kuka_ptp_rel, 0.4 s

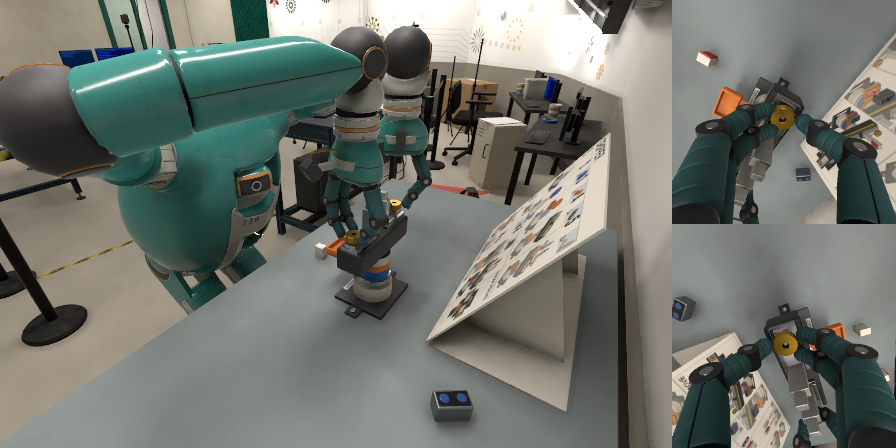R joints 130 74 -83 103 -68 95 86, 485 -199 169, 0 0 -100, -89 46 0, 22, tips 0 -20 144, 12 20 146, -12 18 145. L joints 135 30 -79 70 -71 95 89, 509 -70 171, 1 -1 -100, 95 31 1, 19, tips 0 20 145, 12 -18 147, -12 -13 145. Torso joints 392. Base. Camera 652 -602 433, -38 78 -50, 90 43 -2

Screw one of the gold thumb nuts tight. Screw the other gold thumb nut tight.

R: PTP_REL {A1 -0.08, A2 0.10, A3 0.01, A4 0.13, A5 -0.01, A6 -0.08, A7 0.01}
R: GRIP(21.4)
R: SET_middle({middle_x 0.0, middle_y 1.4, middle_z 0.7})
L: PTP_REL {A1 -0.41, A2 -0.30, A3 0.33, A4 -0.47, A5 -0.33, A6 0.51, A7 -4.90}
L: GRIP(0.0)
L: SET_thumb({thumb_x 0.0, thumb_y -36.8, thumb_z -20.8})
L: SET_index({index_x 0.0, index_y 26.0, index_z -14.9})
L: SET_middle({middle_x 0.0, middle_y 28.0, middle_z -15.4})
